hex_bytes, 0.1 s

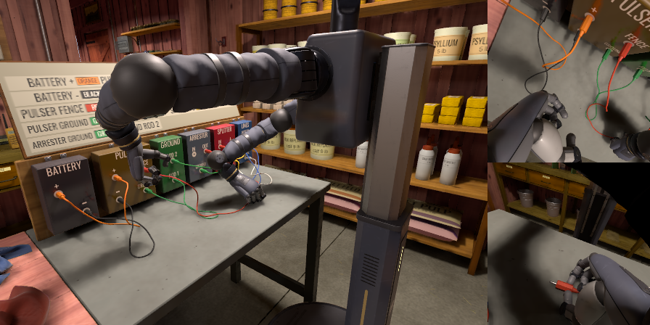R 38 474 970, 25 91 34, 80 0 -59, 2, tips 17 34 106, 19 57 108, 7 44 67, -10 40 59, -21 40 54. L -233 277 759, 74 48 46, 48 -87 12, 16, tips 17 -25 106, 17 -69 107, 6 -44 74, -10 -40 66, -22 -39 59. Base. Camera 471, -1 31 95, 100 2 0

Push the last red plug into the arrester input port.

8167F67DD80B8007E5FFF8078277ED8087E07EF8008007E980180B7F07FB80C7E9800800800800800800D4B800800800800800800800800800800800800800800800800800800
